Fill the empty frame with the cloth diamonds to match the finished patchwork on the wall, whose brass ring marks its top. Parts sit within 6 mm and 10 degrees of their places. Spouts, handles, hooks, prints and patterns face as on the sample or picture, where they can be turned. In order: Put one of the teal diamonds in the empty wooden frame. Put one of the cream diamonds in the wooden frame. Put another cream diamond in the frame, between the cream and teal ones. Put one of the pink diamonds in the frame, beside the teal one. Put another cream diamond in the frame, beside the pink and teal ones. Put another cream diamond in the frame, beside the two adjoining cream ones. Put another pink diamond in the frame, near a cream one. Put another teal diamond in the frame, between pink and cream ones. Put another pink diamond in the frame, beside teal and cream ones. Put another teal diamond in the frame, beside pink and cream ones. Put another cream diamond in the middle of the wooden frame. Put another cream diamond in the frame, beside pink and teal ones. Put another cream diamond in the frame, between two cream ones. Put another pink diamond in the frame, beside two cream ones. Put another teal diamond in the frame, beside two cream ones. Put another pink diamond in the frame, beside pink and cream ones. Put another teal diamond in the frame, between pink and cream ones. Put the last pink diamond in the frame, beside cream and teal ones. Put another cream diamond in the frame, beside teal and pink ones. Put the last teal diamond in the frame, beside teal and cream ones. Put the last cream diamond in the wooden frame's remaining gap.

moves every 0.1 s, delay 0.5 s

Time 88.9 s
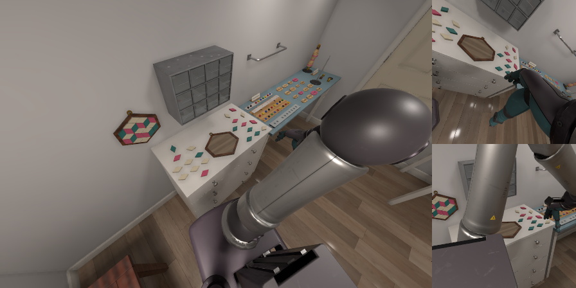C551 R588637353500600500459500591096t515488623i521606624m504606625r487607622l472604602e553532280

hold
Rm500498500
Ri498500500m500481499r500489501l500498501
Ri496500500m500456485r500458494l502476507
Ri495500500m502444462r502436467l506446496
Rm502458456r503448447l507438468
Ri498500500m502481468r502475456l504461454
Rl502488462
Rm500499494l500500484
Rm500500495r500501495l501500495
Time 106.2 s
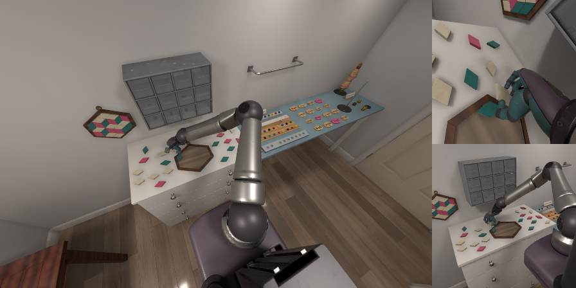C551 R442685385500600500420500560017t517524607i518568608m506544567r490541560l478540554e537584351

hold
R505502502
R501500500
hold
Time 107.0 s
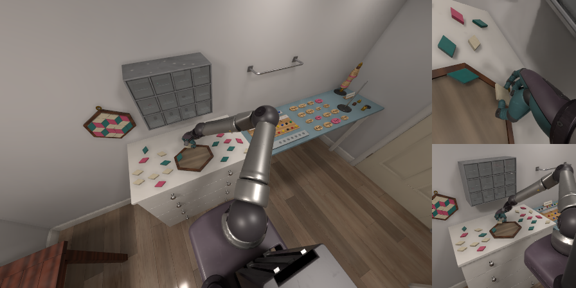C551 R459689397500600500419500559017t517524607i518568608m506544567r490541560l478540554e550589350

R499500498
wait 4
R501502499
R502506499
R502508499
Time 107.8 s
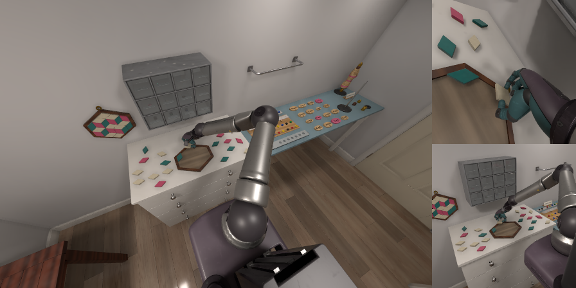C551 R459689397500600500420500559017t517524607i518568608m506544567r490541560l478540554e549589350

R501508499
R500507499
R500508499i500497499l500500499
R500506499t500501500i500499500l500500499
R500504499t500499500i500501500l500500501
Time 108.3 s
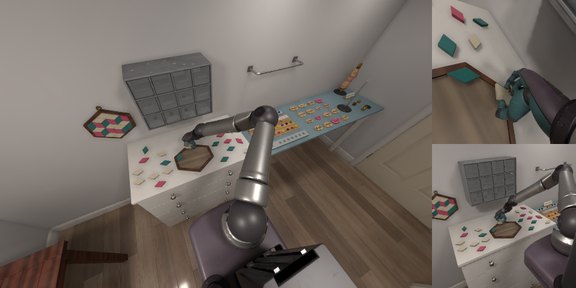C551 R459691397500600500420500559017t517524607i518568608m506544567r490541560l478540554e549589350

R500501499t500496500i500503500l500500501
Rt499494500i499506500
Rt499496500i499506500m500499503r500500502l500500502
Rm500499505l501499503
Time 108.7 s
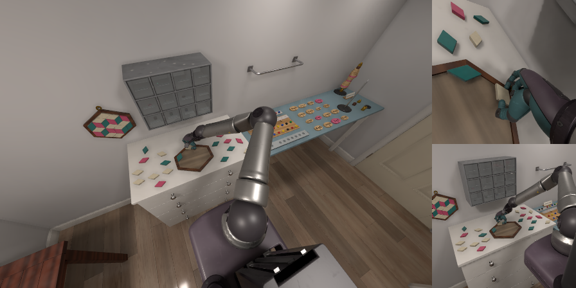C551 R459693397500600500420500559017t517524607i517568608m506544567r490541559l478540554e548591351

Rt500500499i500501499m500500505
R500498499t500498499i499502499m500500504r500500502l501499503
R500493499500501500500m500500503r500500502
R497486498500502500500t500499500i500502500r500500502
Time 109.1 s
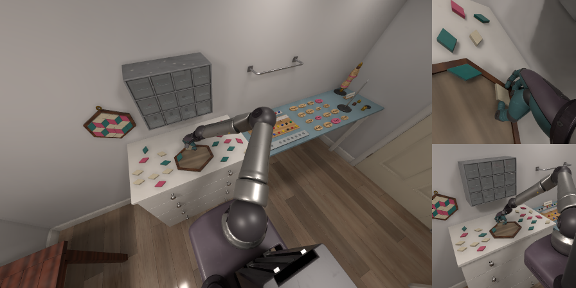C551 R459694397500600500420500559025t516519607i517573608m506544567r490541560l478540555e548591351

R489481496500505500500r500500502l500500501e490485498
R478479493501508500500r500500502e479482499
R464482489501511500500e468485502
R454486486500512500500r500499501
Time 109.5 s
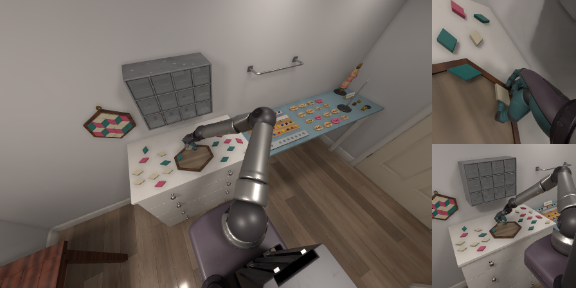C551 R459693397500600500420500560027t516518606i516576607m506544573r490541563l479539558e548591351

R446491484500513500500r500499501
R443496483500514500500
R441504482501514500500e445514506
R442512482501513500500e444521505
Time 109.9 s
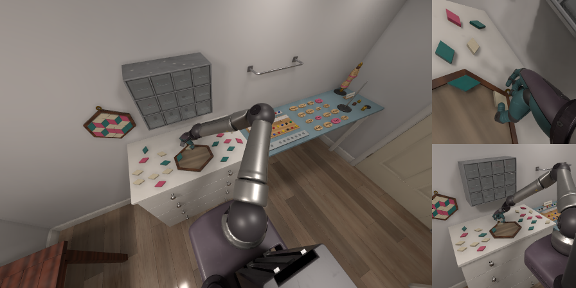C551 R452687395500600500425500566028t516517606i516577608m506543574r490541565l479539559e542585350

R447515484500513500500e446525503
R454514486500512500500
R466511489500510500500
R478508492501507500500
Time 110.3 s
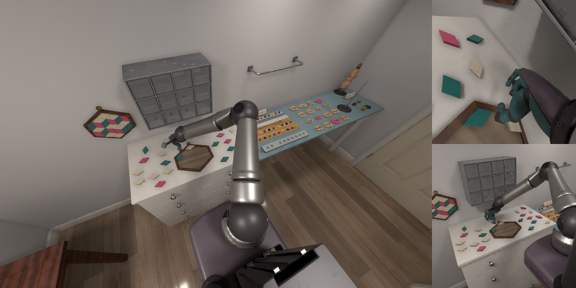C551 R433685389500600500437500577028t516517606i516577608m506543574r490540566l479539559e525586352

R489504496
hold
R500500500500501501500
hold
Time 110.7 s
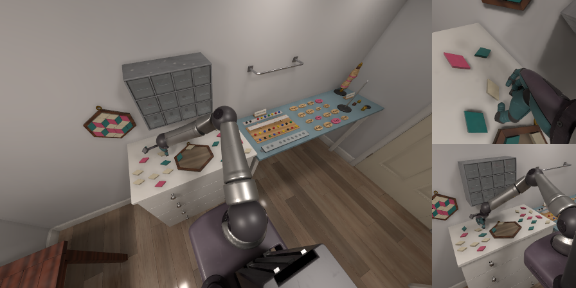C551 R416690384501600499448501586028t516517606i516577608m506543574r490540566l479539559e508593352

hold
R502504501
R502508503t500502500i500498500
R502511503
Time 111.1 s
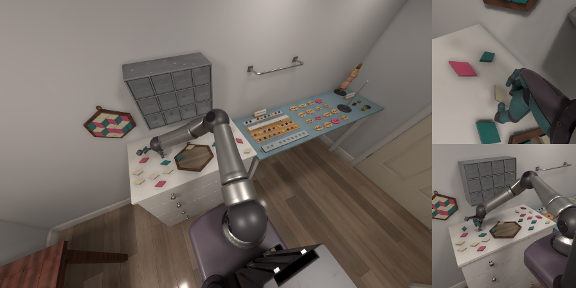C551 R413692384501600500451500587028t516517606i516577608m506543574r490540566l479539559e504594352

R501509501t501504500i500496500
R501506500t501507500i500496500
R501503499t500502499i500497499m500500498r500500499l500500499
Rt500501500i500496500m500500501r499500500l501500500
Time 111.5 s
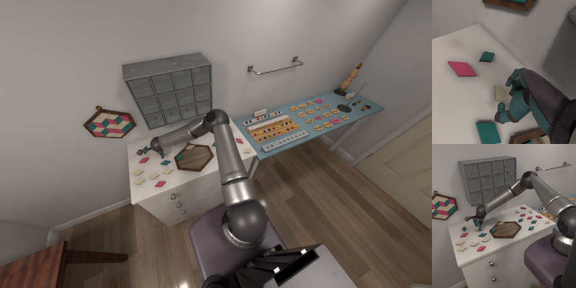C551 R413693384500600500452500588027t516518606i516576608m506543574r490540566l479539559e504595352

Rt501506500i501495500m500500501
Rt501504501m500500501r500500501l500500501
Rt500501500i500495500
Rt500499499i500498499m500500499r500500499
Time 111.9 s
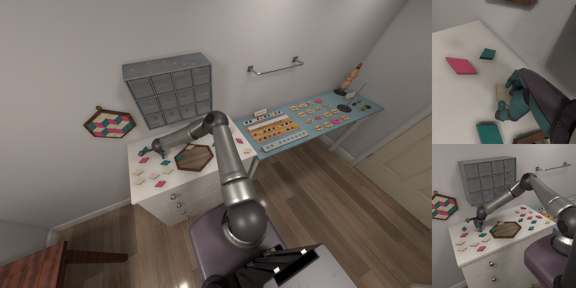C551 R413696385500600500452500588019t517523606i517572607m506544574r490540566l479539559e504597352

Rt500501499i500497499m500500497r500500497l501500498
Rt500502499
R502499500t500504499i500497499m500500497r500500497l501500497
Rm500500497r500500497l501500497
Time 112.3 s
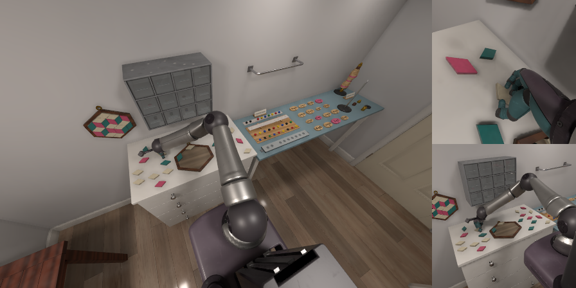C551 R413696385500600500452500588017t517524607i517569608m506544574r490540566l479539560e504597352

R502500500m500500497r500500497
Rm500500497r500501498l500501498
hold
hold
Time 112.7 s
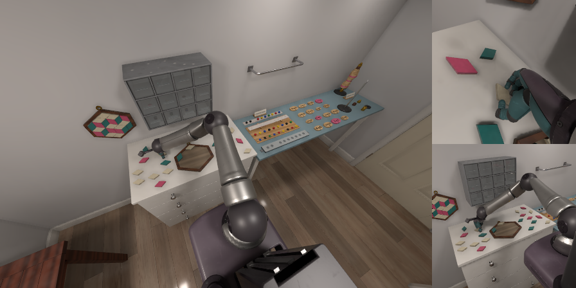C551 R413696385500600500452500588017t517524607i517568608m506544571r490540563l479539558e504597352

R502493500500499500500m500501498r500501499l500501499
R505486500500498500500
R514480501500494500500
R527479501500490500500e533482502
R543481503500486500500e547479502
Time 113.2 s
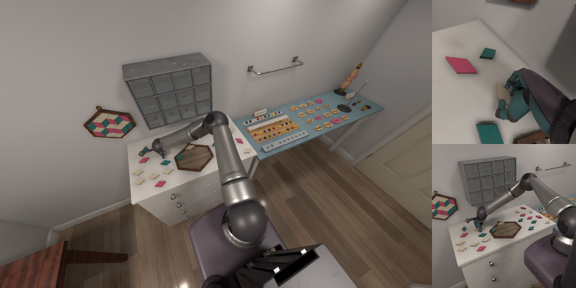C551 R413696385500600500452500588017t517524607i517568608m506544568r490540560l479540555e504597353

R555484503500484500500e557478500
R563486504500483500500e562477496
R566489504499483500500e561478492
R562497504499484500500
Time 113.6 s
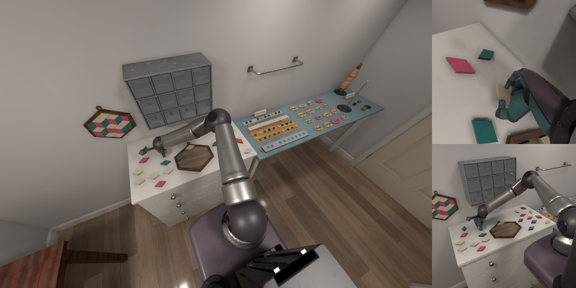C551 R417691385500600500446500584017t517524607i517568608m506545566r490541560l478541554e509592353

R554505503500485500500
R540509502500488500500
R527508501500491500500
R515504500
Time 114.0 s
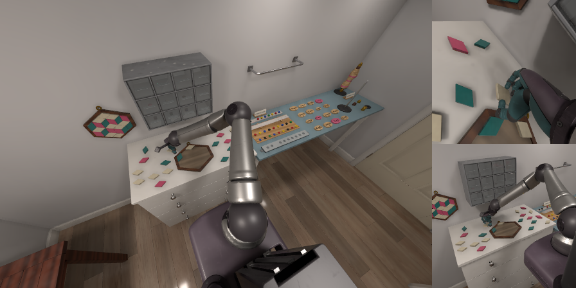C551 R437686386501600500431500572017t517524607i517568608m506545566r490541560l478541554e530584352

hold
R502500499500499500500
hold
hold
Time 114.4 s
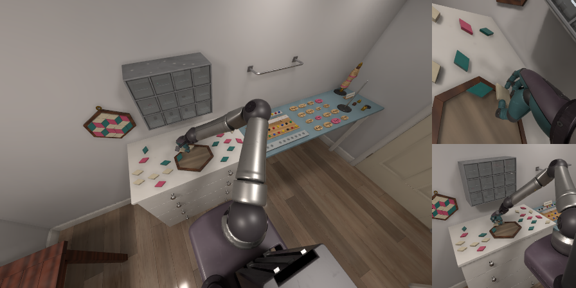C551 R453688388500600500420500561017t517524607i517568608m506545566r490541560l478541554e541581349

hold
hold
hold
hold
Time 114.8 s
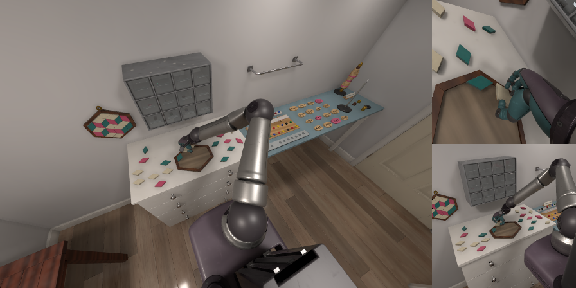C551 R454689388500600500419500559017t517524607i517568608m506545566r490541560l478541554e542581349

R500500498
hold
hold
R500499499
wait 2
R500503499
R500506499
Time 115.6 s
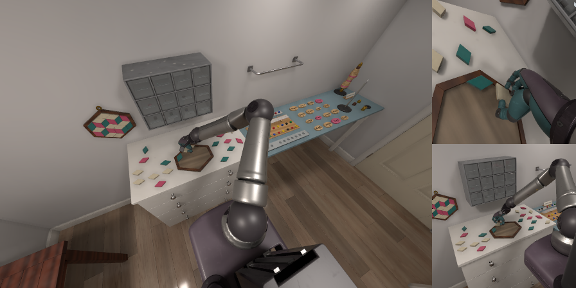C551 R454689388500600500419500559017t517524607i517568608m506545566r490541560l478541554e542581349

R499509500
R497508502500499500500
R497508502e498510504
R498507501t500502499
R500506500t500501500i500499500
Rt500499500i500501500
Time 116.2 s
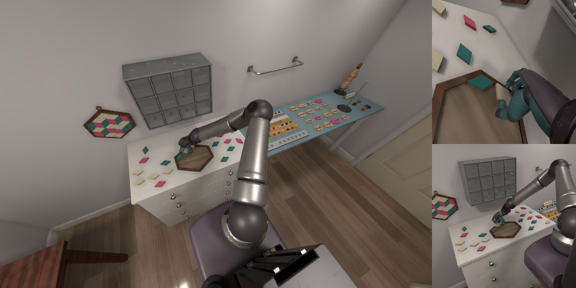C551 R454691388500600500419500559017t517524607i517568608m506545566r490541560l478541554e542583349

Rt500496500i500503500
R500500499t499494500i499506500
Rt499496500m500499503r500500502l500500502
Rt500498500m500499505r500498503
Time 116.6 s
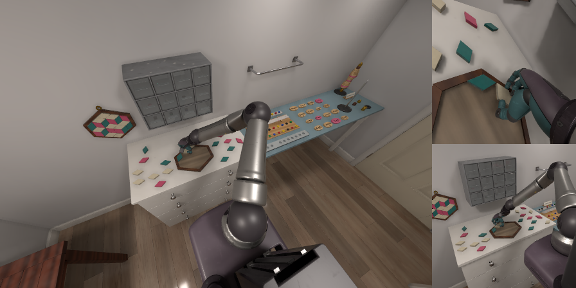C551 R453693388501600500419500558017t517524607i517568608m506545566r490541560l478541554e541585350

Rm500500506r500498503
R500498499t500498500i500502500m500500505r500499503l500500502
R500492499
R498486498m500500502r500500502l500500502
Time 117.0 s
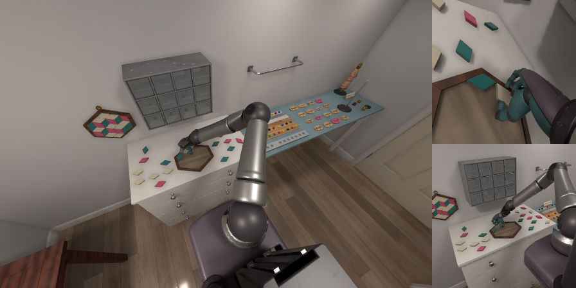C551 R453694388500600500419500558025t516519607i516574608m506544566r490541560l478541554e541586351

R489481496500498500500r500500502
R479480493500497500500r500501502l501498502
R465482490500496500500
R455485488500495500500l500499501
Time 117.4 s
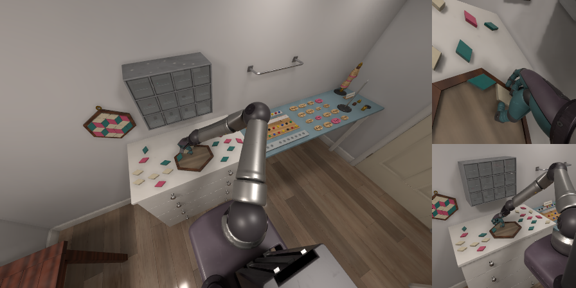C551 R453693388501600500419500558027t516517607i516576608m506544573r490539564l478541557e541585350

R447491486500495501500
R444496484500494500500
R442498484500495500500
R441499484500495500500
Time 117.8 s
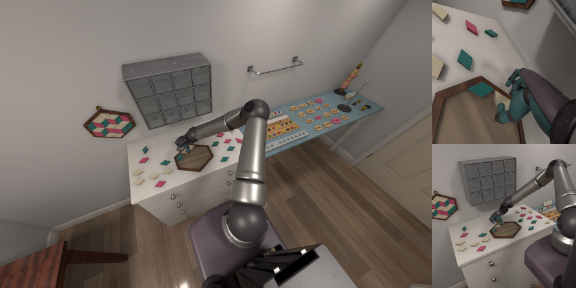C551 R447687387501600500417500556028t516517607i516576608m506544574r490540566l479539559e537581350

R441499484500495501500l501500500
R442500484500495501500
R442505484500494500500
R443512484500494500500
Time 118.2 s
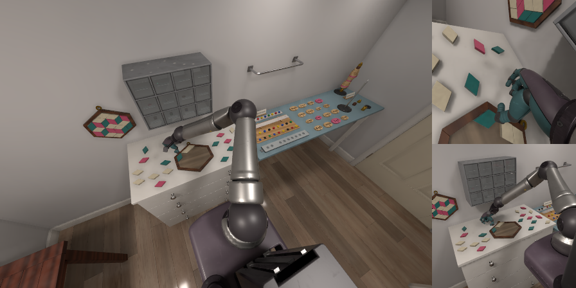C551 R427685382501600500413501550028t516517607i516576608m506544574r490540566l478539559e524584352

R448515486501495500500
R456514488501496501500
R468510491501496501500
R479508494
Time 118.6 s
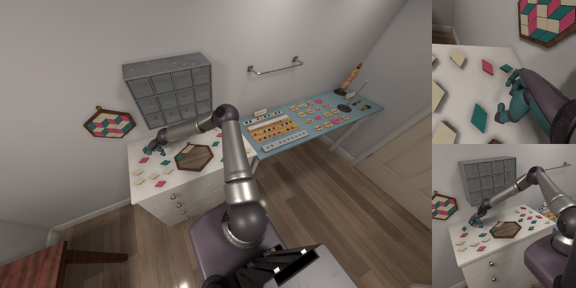C551 R407685377500600499410501545028t516517607i516576608m506544574r490540566l479539559e509591352

R490504497
hold
hold
R501499499
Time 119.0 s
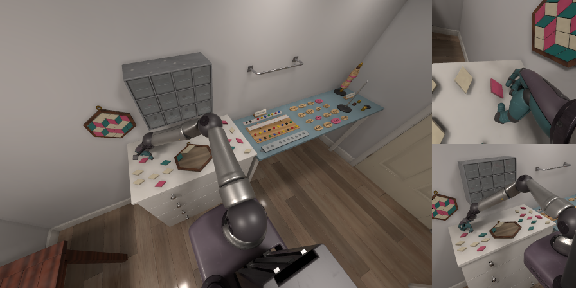C551 R390690372501600500408501539028t516517607i516576608m506544574r490540566l479539559e496601351

hold
hold
hold
hold
R502498500
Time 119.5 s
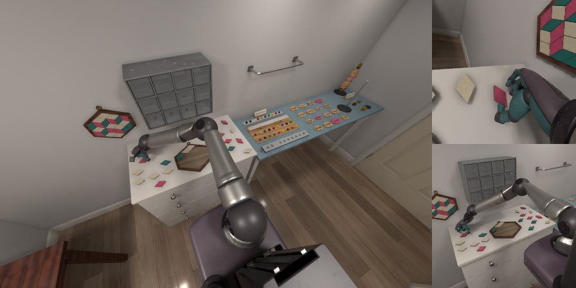C551 R387692372500600500408500538028t516517607i516576608m506544574r490540566l479539559e493603350

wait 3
R501504501500501500500
R501509502500502500500t500503500i500498500
R501511501t500503499i500497499r500500499
R501510500t501505500i501495500r499500500
R502506500t501507500i500497500
Rt500502499i500498499m500500499r500500499l500500499
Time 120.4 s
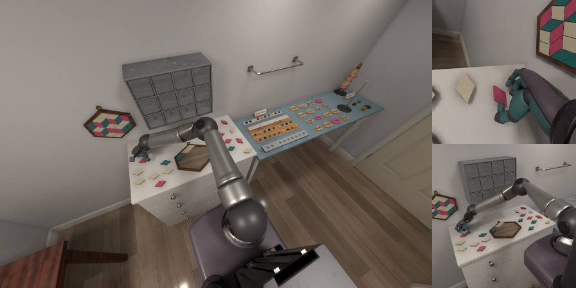C551 R387692372500600500408500538028t516517607i516576608m506544574r490540566l479539559e493603350

Rt500501500i500496500m500500501r501500500l500500501
R501500499t501505500i501495500
Rt501503501m500500501r500500501l500500501
Rt501500500i500498500
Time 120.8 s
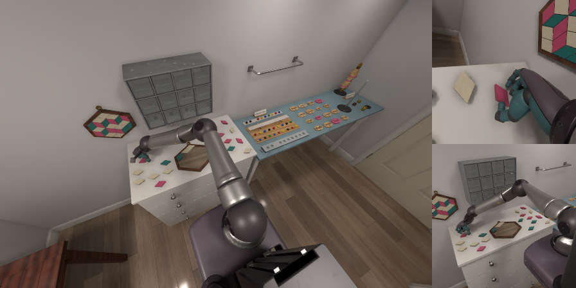C551 R387695372500600500408500540022t516521606i517572608m506544574r490540566l479539559e492605350

Rt500500499i500497499m500500499r499500499l500500499
R501499499t499501499m500500497r500500497l500500497
R502493499500501500500t500503499i501496499
R504486500500503500500m500500497r500500497
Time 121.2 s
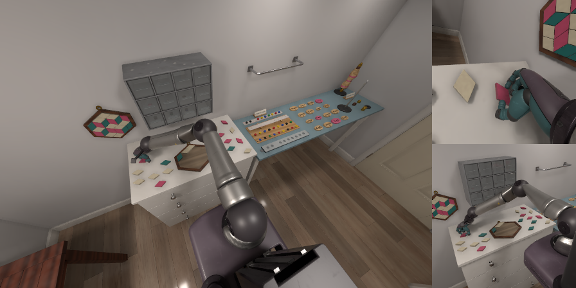C551 R387696372500600500408500540017t517524607i517569608m506544575r491540566l479539560e492605350

R510480501500508500500m500500497r500500497l501501498
R518478502500513500500m500500497r500500497l501501498
R529481502500518500500m500500497l501501498
R537484503500521500500m500500497r500501498l500500498
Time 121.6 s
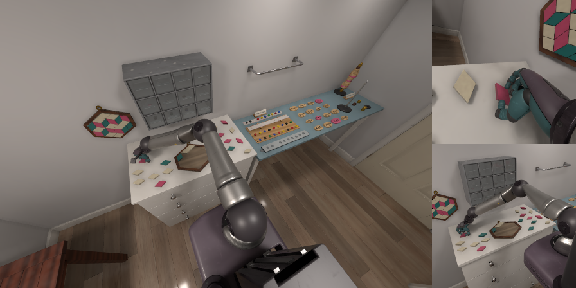C551 R387696372500600500408500540017t517524607i517568608m506544573r490540564l479539558e492605350

R543486504500522500500
R545488504500523500500
R546491504500523500500e518474496
R547495504500523500500
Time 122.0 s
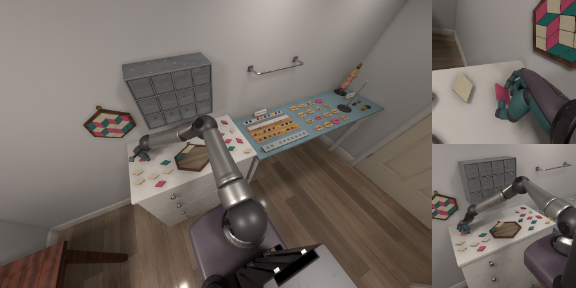C551 R391690373500600500413500549017t517524607i518568608m506544569r490540561l479540556e494594349

R547497504500523500500
R547499504500523500500
R546499504500523500500
R547499504500522500500
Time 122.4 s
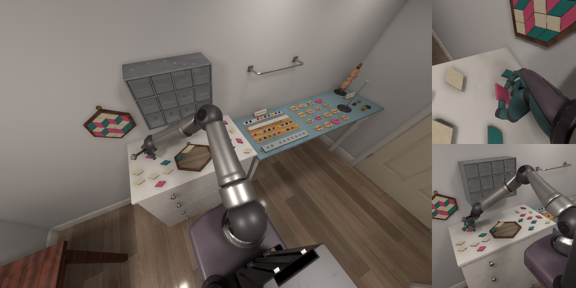C551 R405685374500600500429500570017t517524607i518568608m506544567r490541560l479540554e500582346

R547499504500522500500e517490499
R547499504500522499500e517493500
R546500504500523499500e517493500
R545501503500522500500e514494499
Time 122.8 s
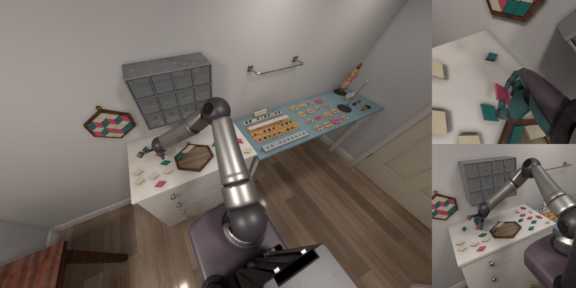C551 R421685376500600500451500587017t517524607i518568608m506544567r490541560l479540554e506576346

R542505503500522500500
R536508503500520500500
R527510502500517499500
R518508501500512499500
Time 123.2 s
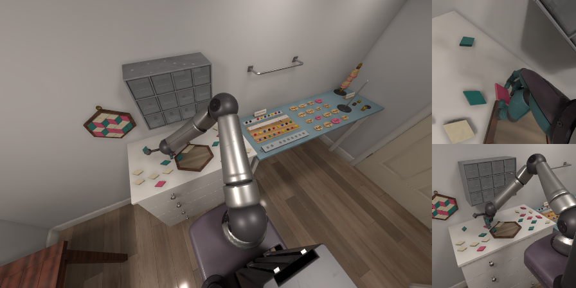C551 R437685377500600500476500597017t517524607i518568608m506544567r490541560l479540554e512572345

R510505500500507500500
hold
R502500499500501500500
hold
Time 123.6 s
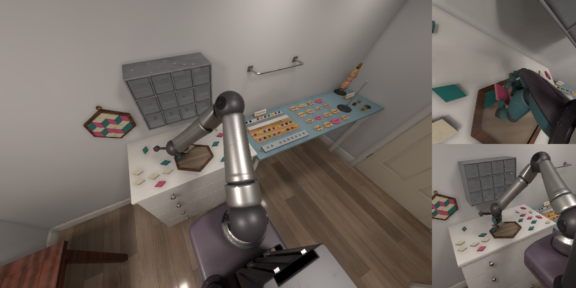C551 R451687379500600500502500600017t517524607i518568608m506544567r490541560l479540554e515572345

hold
R501503499
R500506499
R499508501
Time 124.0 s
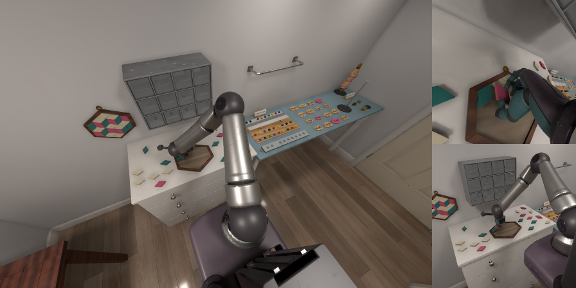C551 R454689379500600500511500599017t517524607i518568608m506544567r490541560l479540554e515572346

R497508502
R497506502
R498504501500501500500t500502499i500497499
R500502500t500501500i500499500
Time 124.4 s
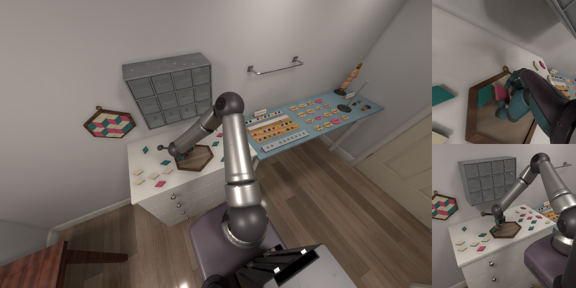C551 R454689379500600500511500599017t517524607i518568608m506544567r490541560l479540554e514573346

R501502500t500499500i500501500
Rt500496500i500503500
Rt499494501i499506500
Rt499496500m500500503r500500502l500500502
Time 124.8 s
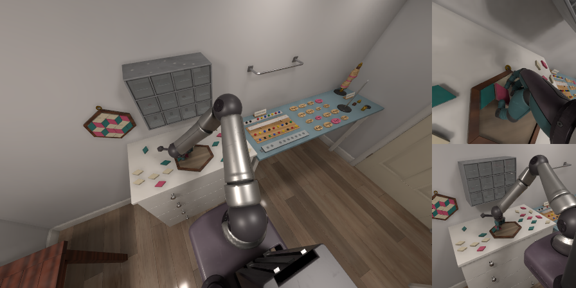C551 R453692380500600500511500599017t517524607i518568608m506544567r490541560l479540554e513575347

Rm500500505r500498503
Rt500500499i500502499m500500506r500498503
R501498499t500498499i500504499r500499503l500500502
R500493498m500500503
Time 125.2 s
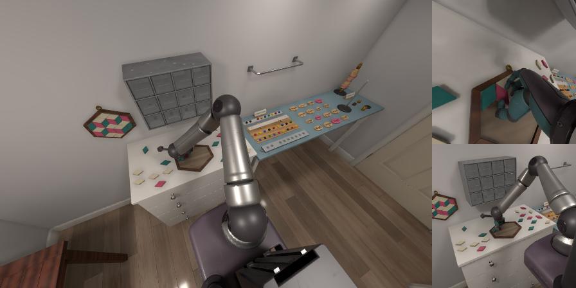C551 R453693380500600500511500599020t517522607i517570608m506544567r490541560l479540554e512576347

R498486497i500501500r500500502l500500502
R492481492500501500500r500500502
R485480485l500500501
R474484476500502500500r500501501l501499502
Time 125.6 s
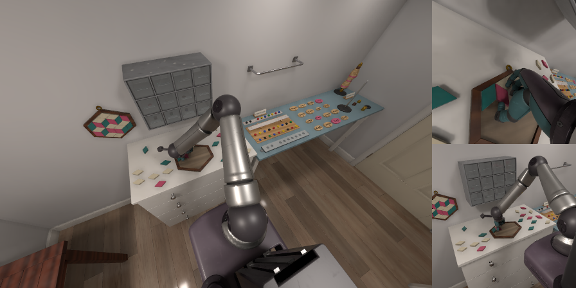C551 R453693380500600500511500599025t516519607i517574608m506544572r491539562l478540556e512576347

R467489469500503500500
R460494464e468507495
R458497461500503500500
R457499460500503500500
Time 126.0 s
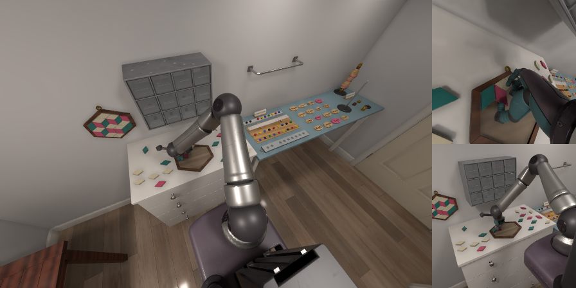C551 R451688378500600500512500599028t516517606i517576607m506544574r491539565l478540558e512572345

R457500460500503500500
R457506460500503500500
R458512461
R462515464500503500500
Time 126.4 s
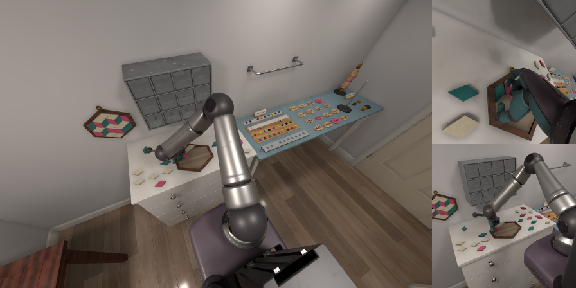C551 R440685368500600500515500599028t516517606i517576607m506544574r491540566l479539560e501573343

R468514469
R476511477500502501500
R484508484
hold
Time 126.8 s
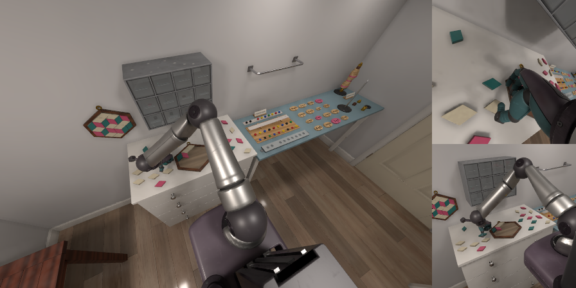C551 R424686354500600500518500598028t516517606i517576607m506544574r491540566l479539560e486579339

R498501496
hold
hold
R500505502
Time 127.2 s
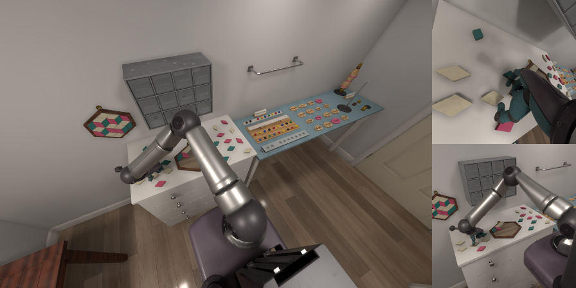C551 R413690344500600500521500598028t516517606i517576607m506544574r491540566l479539560e476585335

R500509503t500502500i500498500
R501512503m500500499l500500499
R501510501t500503500i500496500m499500500l500500499
R501506500500500500500t501507500m500500501
